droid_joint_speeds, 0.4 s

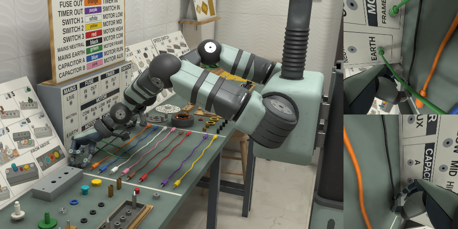R joints 113 -3 38 69 58 10 -38, 658 -153 13, 10 -59 -80, 99 16 0, 11, tips 12 23 104, 13 56 105, 6 36 62, -9 34 55. L joints 115 6 38 78 62 14 -32, 633 230 15, 1 59 -81, -100 0 -1, 11, tips 12 -23 105, 13 -56 105, 5 -36 62, -9 -34 55. Torso joints 659. Base. Camera -43 1190 566, 34 -88 -32, -93 -37 3

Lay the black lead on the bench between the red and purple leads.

[-0.03, -0.01, -0.01, -0.03, -0.01, 0.00, 0.00, 0.87, 0.000, 0.000, 0.000, 0.000, 0.000, 0.000, 0.000, 0.000, 0.000, 0.000, 0.000, 0.000, -0.03, -0.01, -0.01, -0.02, -0.02, 0.01, 0.00, 0.87, 0.000, -0.003, 0.001, 0.000, 0.000, 0.000, 0.000, 0.000, 0.000, 0.000, 0.000, 0.000, -0.001, 0.000, 0.000, 0.000]
